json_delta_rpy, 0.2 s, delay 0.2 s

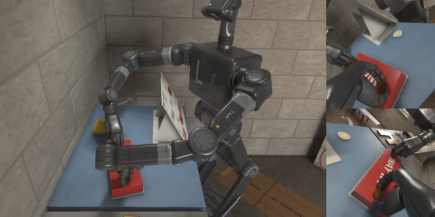R 457 -126 62, 0 0 -100, 11 99 0, 30, tips 15 24 124, 24 69 125, 6 69 125, -10 40 65, -21 39 59. L 506 118 62, 0 0 -100, 67 75 0, 31, tips 15 -24 124, 24 -70 125, 7 -70 125, -10 -40 66, -22 -40 59. Base. Camera 707 759 750, -42 -77 -49, -88 47 3

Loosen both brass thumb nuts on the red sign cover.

{"right": {"position": {"x": 0.2, "y": -0.3, "z": -0.1}, "rotation": {"roll": 0.0, "pitch": 0.1, "yaw": 0.4}, "grip": 0.22, "thumb": {"thumb_x": 0.2, "thumb_y": 4.9, "thumb_z": 0.0}, "index": {"index_x": 0.1, "index_y": -4.4, "index_z": 0.0}, "middle": {"middle_x": 0.0, "middle_y": -5.1, "middle_z": 0.0}}, "left": {"position": {"x": 0.2, "y": -0.7, "z": 0.0}, "rotation": {"roll": 0.4, "pitch": 0.1, "yaw": 0.4}, "grip": 0.23, "thumb": {"thumb_x": -0.1, "thumb_y": -4.1, "thumb_z": 0.0}, "index": {"index_x": 0.0, "index_y": 8.1, "index_z": 0.0}, "middle": {"middle_x": 0.0, "middle_y": 5.1, "middle_z": 0.0}}}
